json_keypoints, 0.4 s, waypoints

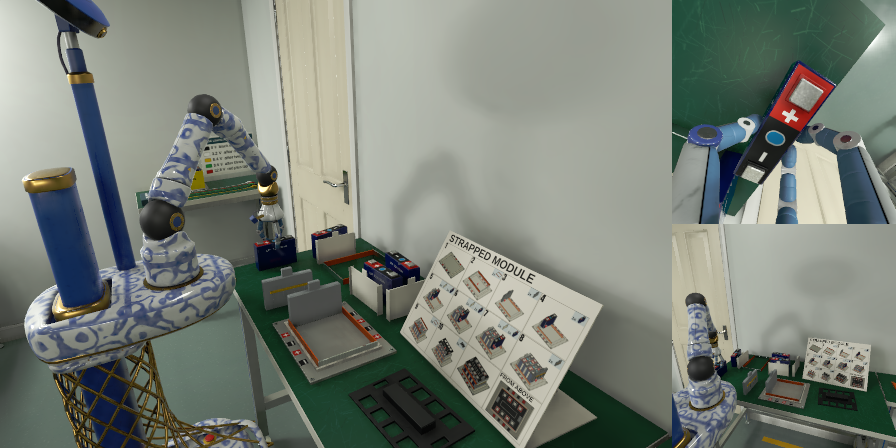R 425 248 90, -1 0 -100, -3 100 0, 33, tips 0 -35 147, 13 15 142, -13 14 143. Base. Camera 33 -1170 665, 39 86 -34, 90 -43 -6
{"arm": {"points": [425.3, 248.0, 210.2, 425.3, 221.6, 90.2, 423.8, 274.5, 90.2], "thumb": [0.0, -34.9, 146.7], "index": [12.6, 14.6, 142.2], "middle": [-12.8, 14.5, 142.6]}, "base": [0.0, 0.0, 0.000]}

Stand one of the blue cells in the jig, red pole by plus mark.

{"arm": {"points": [421.2, 216.6, 280.2, 421.1, 197.5, 160.2, 420.0, 235.8, 160.2], "thumb": [0.0, 0.3, 130.7], "index": [4.4, -10.4, 131.6], "middle": [-3.2, -10.9, 130.7]}, "base": [-1.0, -0.2, 0.000]}
